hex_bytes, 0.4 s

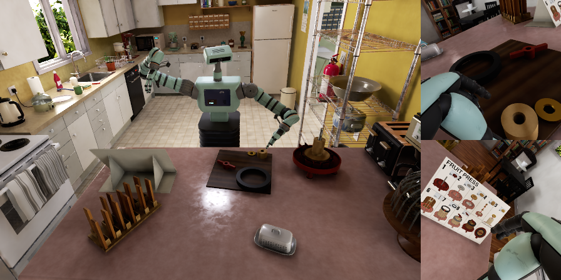R -368 458 1457, 0 100 0, -42 0 -91, 81, tips 13 -10 103, 18 89 104, 3 90 105. L 313 780 1283, -44 87 22, 44 0 90, 50, tips 12 4 105, 12 -82 106, 5 -36 62. Base. Camera 879, -3 50 87, 100 5 0

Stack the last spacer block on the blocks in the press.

8008008008008008000008008008008008008008008008007FF773A238008008006CB7FF7F87F980080E7FA8007F37FE800800800
